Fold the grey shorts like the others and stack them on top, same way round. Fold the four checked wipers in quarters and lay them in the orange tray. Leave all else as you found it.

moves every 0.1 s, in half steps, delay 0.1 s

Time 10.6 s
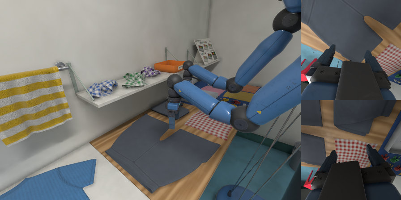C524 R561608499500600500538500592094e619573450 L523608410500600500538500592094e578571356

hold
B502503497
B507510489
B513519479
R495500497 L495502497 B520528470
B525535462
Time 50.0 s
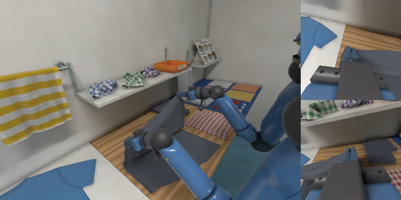C524 R534583454429526565567500574004e624623385 L463610383435548559567500574003e554624305

R450500545498500501500 L469504529499500498500
R455502541498500499500 L472506526499500498500
R464504535 L477506521498500499500
R472504528499500498500 L482506517498500499500
R480502518 L489506511
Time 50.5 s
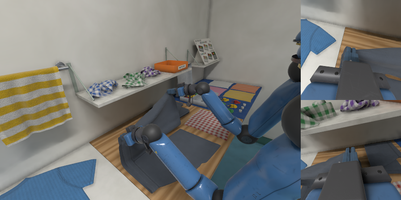C524 R521583466429527565567500574004e612619393 L455611391435549558567500574003e546621312

R488500509 L493502506
hold
R500500500
R502500499
hold
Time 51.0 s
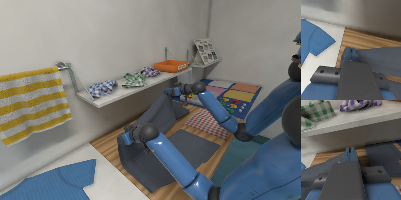C524 R518583469429527565567500574004e610618395 L453612393435550558567500574003e545620313

hold
hold
hold
hold
hold
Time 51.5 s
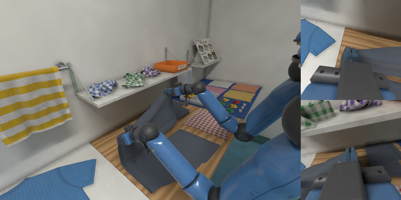C524 R518583469429527565567500574004e610618395 L453612393435550558567500574003e545620313

hold
hold
hold
hold
hold
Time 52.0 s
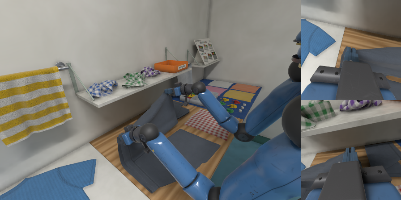C524 R518583469429527565567500574004e610618395 L453612393435550558567500574003e545620313

hold
hold
hold
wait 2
R505498497 L503500497
R510498491 L507498494
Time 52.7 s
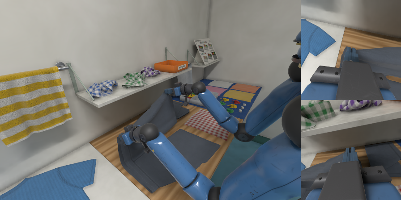C524 R518583469429527565567500574004e610618395 L453612393435550558567500574003e545620313

R516498483501500502500 L511498489502500501500
R525498477503500503500 L516498483503500503500
R535500468505500503500 L521496478503500503500
R541500462505500505500 L524496475503500505500
R545500461503500505500 L528498472503500505500
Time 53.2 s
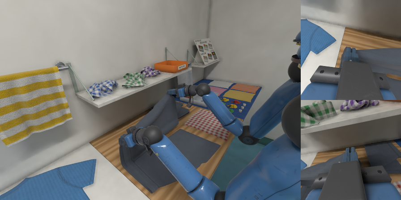C524 R523583464428525565567500574004e616620391 L456612389435548559567500574003e549622310

R545504461503500505500 L528498472503500505500
R543512459 L528502474
R541520460 L528510474
R540526464 L526514474
R538530465 L527516476
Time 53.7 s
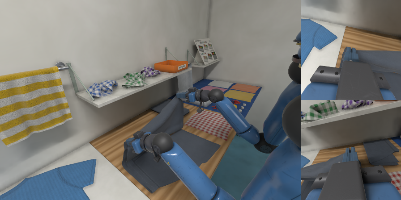C524 R536586453428521566567500574004e630624381 L464612382433544560567500574003e558624302

R538534465 L525518477
R537538467 L523520477
R535540468499500496500 L521522480499500498500
R535540468497500495500 L522522482499500496500
R533544470495500495500 L520524482497500497500
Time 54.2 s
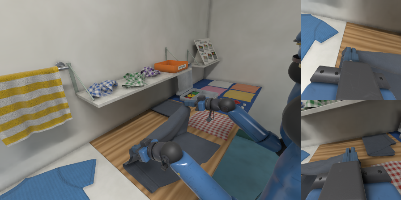C524 R546596443428522566567500574004e647625370 L471618375433544560567500574003e567625295

R531546471495500495500 L518526483497500497500
R530546471495500495500 L518526483497500495500
R528550474494500493500 L518526483497500495500
R527552476494500493500 L517528485495500497500
R527552476494500493500 L515530486495500497500
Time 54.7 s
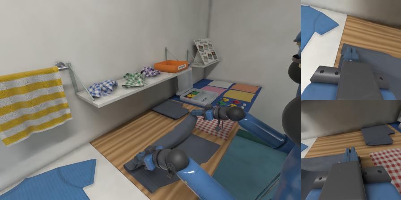C524 R555609435429529564567500574004e662622362 L477625370435549559567500574003e573625290

R527554476492500492500 L515530488497500495500
R525558477491500488500 L515530488497500495500
R521558480491500488500 L513532486495500495500
R520556480491500490500 L511532489495500495500
R522560482489500489500 L511534489495500495500
